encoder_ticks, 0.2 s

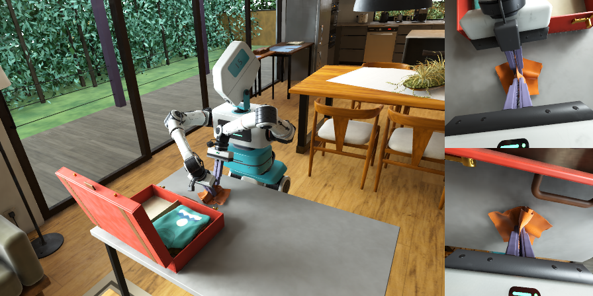R joints 109 -2 -124 71 -34 83 52, 379 14 807, -47 -2 -88, 3 -100 0, 4. L joints 126 9 -108 127 -88 70 -63, 343 13 853, 37 1 -93, 3 -100 0, 4. Torso joints 227. Base. Camera 1317 820 1672, -71 -55 -45, -58 81 -7
3293,2029,640,2856,1657,2995,2639,4,3483,2151,822,3496,1052,2845,1332,4,227,0,0,2048

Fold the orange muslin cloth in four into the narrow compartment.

3293,2029,640,2856,1657,2995,2639,4,3483,2151,821,3496,1052,2845,1333,30,227,0,0,2048
